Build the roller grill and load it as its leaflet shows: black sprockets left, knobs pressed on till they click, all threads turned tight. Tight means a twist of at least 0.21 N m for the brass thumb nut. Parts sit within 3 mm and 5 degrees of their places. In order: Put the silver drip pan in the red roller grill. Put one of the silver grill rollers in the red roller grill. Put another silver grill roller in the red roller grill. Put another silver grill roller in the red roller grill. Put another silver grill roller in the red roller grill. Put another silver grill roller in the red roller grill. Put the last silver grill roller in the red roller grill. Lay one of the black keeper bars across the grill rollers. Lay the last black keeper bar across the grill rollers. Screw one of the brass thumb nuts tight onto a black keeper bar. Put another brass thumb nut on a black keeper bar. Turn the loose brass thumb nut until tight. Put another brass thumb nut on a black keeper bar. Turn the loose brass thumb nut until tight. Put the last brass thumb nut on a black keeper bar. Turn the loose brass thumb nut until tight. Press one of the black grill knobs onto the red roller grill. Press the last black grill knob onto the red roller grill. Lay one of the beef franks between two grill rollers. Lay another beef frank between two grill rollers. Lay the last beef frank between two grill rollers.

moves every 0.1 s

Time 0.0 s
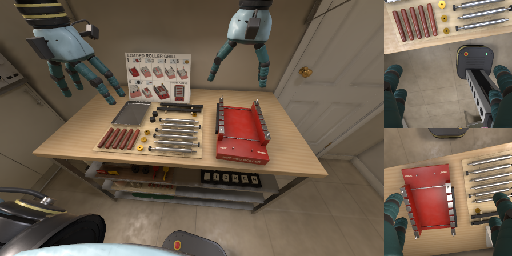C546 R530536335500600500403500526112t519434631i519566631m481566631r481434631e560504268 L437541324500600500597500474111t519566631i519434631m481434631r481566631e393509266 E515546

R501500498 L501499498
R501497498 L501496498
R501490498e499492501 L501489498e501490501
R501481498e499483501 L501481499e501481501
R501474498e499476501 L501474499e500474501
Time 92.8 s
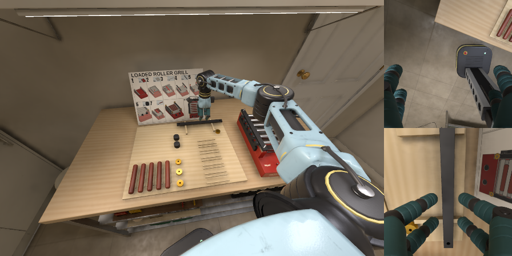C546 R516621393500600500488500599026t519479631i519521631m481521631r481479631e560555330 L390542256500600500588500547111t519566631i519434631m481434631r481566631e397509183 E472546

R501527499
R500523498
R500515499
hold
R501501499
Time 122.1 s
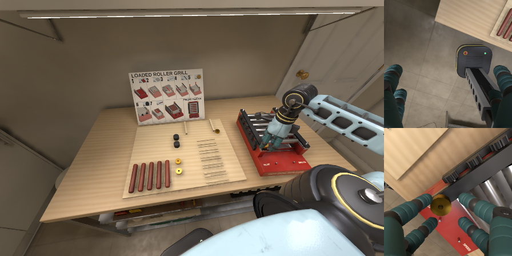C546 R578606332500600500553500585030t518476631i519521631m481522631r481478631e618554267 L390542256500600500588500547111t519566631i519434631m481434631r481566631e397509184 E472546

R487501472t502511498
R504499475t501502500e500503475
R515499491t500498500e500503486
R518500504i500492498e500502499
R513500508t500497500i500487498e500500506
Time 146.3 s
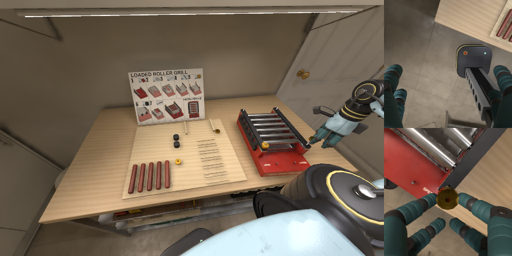C546 R628601330500600500574500568022t519481631i519518631m481509628r481490629e618551255 L390541256500600500588500547111t519566631i519434631m481434631r481566631e397509184 E472546

R499511500
Rt500508497i500487495m500500499r500500499
Rt500507498i500488496m500502500r500499500
Rr500498500
Rt500508498i500487495m500499500r500501500
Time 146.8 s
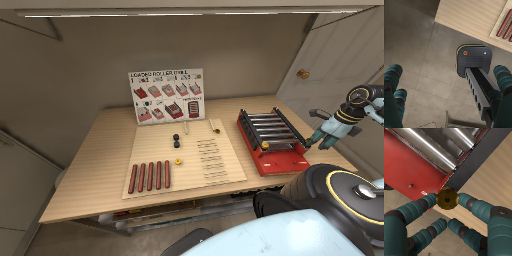C546 R628604331499600500574500568022t519481631i519518631m481508627r481491628e618551255 L390541256500600500588500547111t519566631i519434631m481434631r481566631e397509184 E472546

Ri500486495
R500501499t500509497i500485494m500497499r500503499
R500504499m500498499r500502499
R500505499i500486495m500499500r500501500
Ri500487495m500501500r500499500
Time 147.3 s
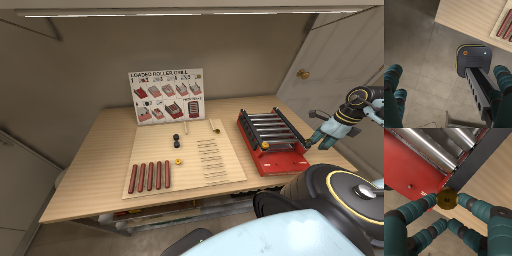C546 R628605331499600500574500568021t518481631i519518631m481506627r481492627e618551255 L390541256500600500588500547111t519566631i519434631m481434631r481566631e397509184 E472546

Rt500508497
Rt500508498
R499499499
Rt500509497i500485494m500498499r500502499
Rt500505499i500493498m500499500r500501500
Rt500500499i500499500m500500501r500500501
Rt500498500i500502500m500503501r500497501
Rt500497500i500503500m500504500r500496500
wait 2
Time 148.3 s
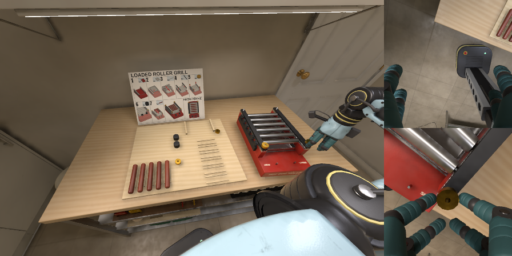C546 R628606331499600500574500568027t518478631i519521631m481510627r481489628e618551255 L390541256500600500588500547111t519566631i519434631m481434631r481566631e397509184 E472546

Rt500501500m500506501r500495501
Rt500501500m500508502r500493502
R504499503m500509503r500492503e501503504
R511499510m500507503e501504512
R510499515r500496502
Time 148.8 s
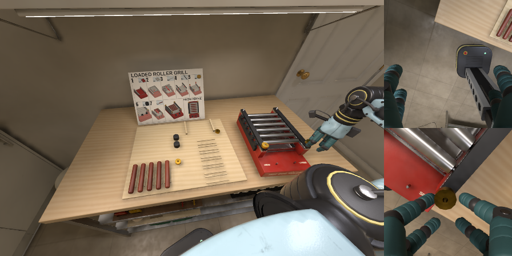C546 R629605332499600500574500568031t518475632i519522631m481519630r481481630e618552256 L390541256500600500588500547111t519566631i519434631m481434631r481566631e397509184 E472546

R501499518r500498501
R487500509t500509498
R474501493t501513498m500501500
R476501478t501512498
R488499472t500504499e498501472
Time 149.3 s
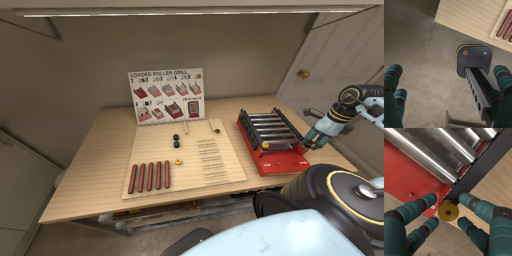C546 R624605332500600500573500568026t519480631i519522631m481521631r481479631e617551255 L390541256500600500588500547111t519566631i519434631m481434631r481566631e397509183 E472546

R503498474t500499500r500499500e497503477
R514499476t500497501e497503481
R523500486i500487498e499501493
R530499504i500482497e502500514
R525499521i500483497
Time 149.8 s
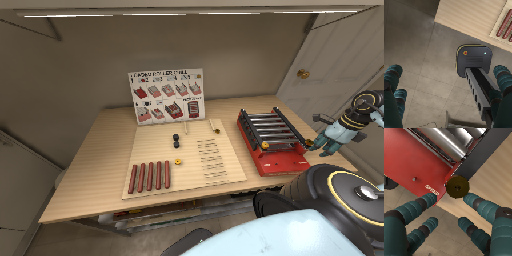C546 R629605327499600501574500568030t519479631i519524632m481521631r481478631e617552251 L390541256500600500588500547111t519566631i519434631m481434631r481566631e397509184 E472546

R511499527i500495499
R495500525i500501500
R484500522i500504501
R475501513t501508498
R468501497t502513497e500501487
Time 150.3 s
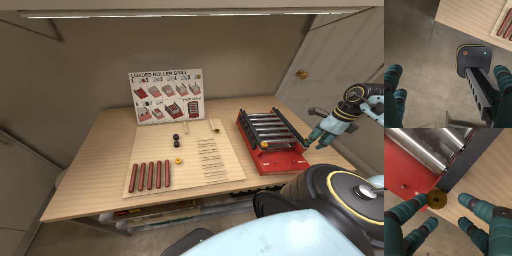C545 R629605336499600500573500568036t518469633i519521631m481521631r481478631e618551261 L390541257500600500588500547111t519566631i519434631m481434631r481566631e397509185 E472546

R473501481t501513497e498503474
R488500473t501505499m500501500
R504499473t500499501
R515499475
R523500486i500488498
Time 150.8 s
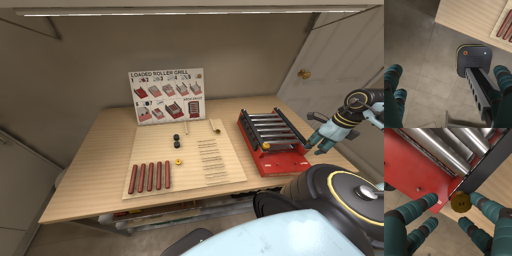C546 R625605327500600501573499568040t519479631i519536633m481522631r481478631e617552249 L390541256500600500588500547111t519566631i519434631m481434631r481566631e397509183 E472546

R530500505i500482497
R525499521t500499500i500484497e505501528
R511499527i500495499
R495500524i500501500
R484500522i500504501
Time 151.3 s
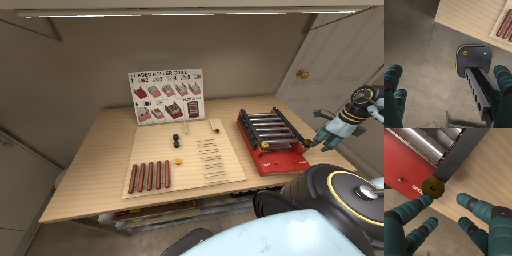C546 R633605332499600499573501568032t517471632i519519630m481522631r481478631e618552258 L390541256500600500588500547111t519566631i519434631m481434631r481566631e397509184 E472546

R475500513t501508499
R467501497t502513498e500501487
R473501481t501514497e498502474
R488500473t501505499e497503472
R504499473t500499500
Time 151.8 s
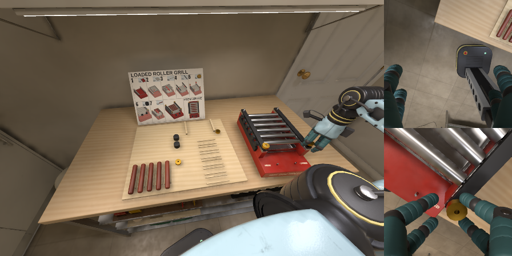C546 R623605330500600501573499568028t519481630i519525632m481522631r481478631e618552253 L390541256500600500588500547111t519566631i519434631m481434631r481566631e397509183 E472546

R515499475i500496499
R523500486i500488498
R530500505i500482497
R525499521t500499500i500484497
R511499527i500495499
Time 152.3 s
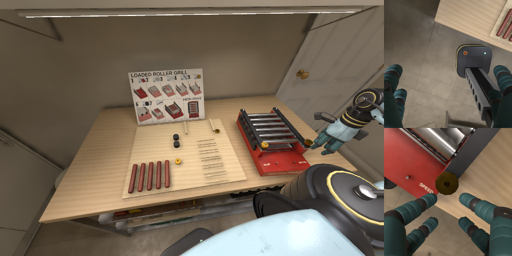C546 R632605329499600500574501568026t519479631i519520630m481522631r481478631e617551255 L390541256500600500588500547111t519566631i519434631m481434631r481566631e397509184 E472546

R495500524i500501500e503502521
R484500521i500504501e501503516
R474500513t501507499e500503505
R466501498t502513499e499501488
R472501482t502514498e498501475
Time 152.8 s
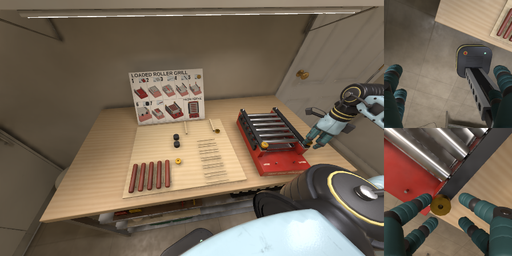C546 R626605335500600500573500568030t518476631i519522631m481522631r481478631e618552259 L390542256500600500588500547111t519566631i519434631m481434631r481566631e397509184 E472546

R488500473t501505499
R505499473t500499500
R515499475
R523499485i500488498
R530499505i500483497
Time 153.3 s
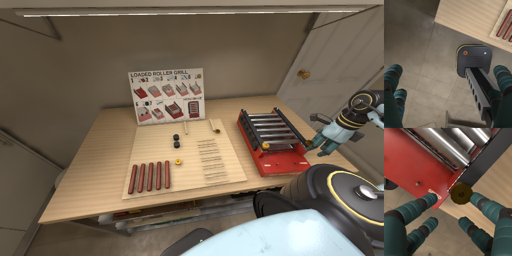C546 R627605325500600501574500568037t519479631i519532632m481522631r481478631e617552249 L390541256500600500588500547111t519566631i519434631m481434631r481566631e397509183 E472546

R525499521t500499500i500484497e505501528
R511500528i500495499
R495501525i500501501
R484500521
R474500513t501508499i500503501
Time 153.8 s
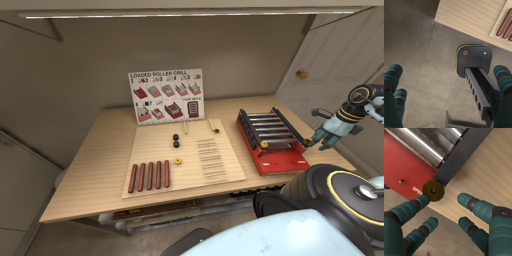C545 R631605334499600500573501568037t517468632i519520631m481522631r481478631e618552261 L390541257500600500588500547111t519566631i519434631m481434631r481566631e396509185 E472546

R467501497t502513498e500501487
R473501482t502514498e498502474
R488500473t501505499e497503471
R504499473t500499500
R514499475
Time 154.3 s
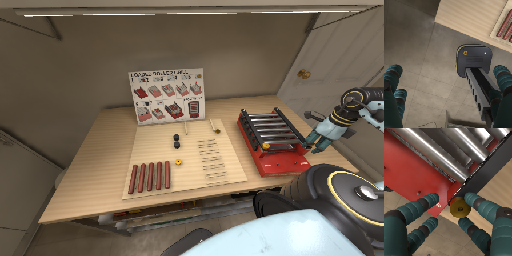C546 R623605329500600501573499568035t519481631i519532633m481522631r481478631e617552251 L390541256500600500588500547111t519566631i519434631m481434631r481566631e397509183 E472546

R523500485i500488498
R530500505t500498500i500483497
R526499521t500499500i500484497
R511499527i500495499e504501528
R495500524i500501500e502502521
